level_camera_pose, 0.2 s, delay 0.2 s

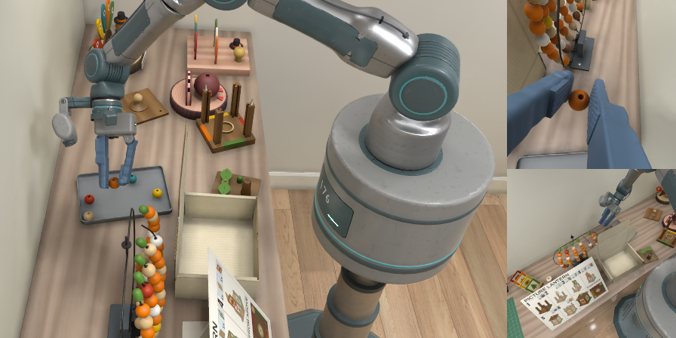R -208 996 939, 9 67 -73, -99 11 -1, 23. Base. Camera 1218, 7 70 71, 99 -10 0
R448749485509567427401511499023 B500500500

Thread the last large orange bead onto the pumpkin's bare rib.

R456730468528569433404522483000
